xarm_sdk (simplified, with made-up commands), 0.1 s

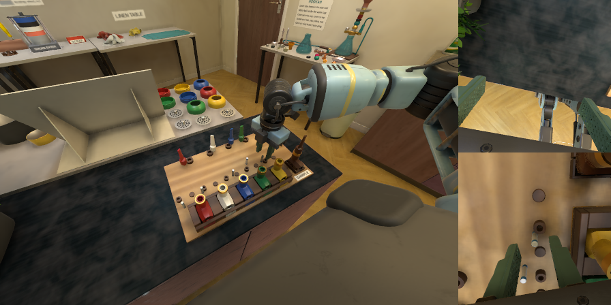R 481 -321 65, 0 -1 -100, -98 -18 0, 34. L 438 271 261, 0 0 -100, 0 -100 0, 110. Base. Head -29 48. Camera 222 -38 467, 59 -32 -74, -48 -88 0
right.set_servo_cartesian([480.7, -321.5, 65.0, -179.9, -0.4, -79.9])
right.set_gripper_position(265)
left.set_servo_cartesian([437.6, 271.5, 261.4, 180.0, 0.0, 0.0])
left.set_gripper_position(850)
base.move(0.0, 0.0, 0.0)
head.move(-28.9, 48.0)

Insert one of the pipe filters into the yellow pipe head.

right.set_servo_cartesian([480.6, -321.6, 60.0, -179.6, 0.0, -79.9])
right.set_gripper_position(134)
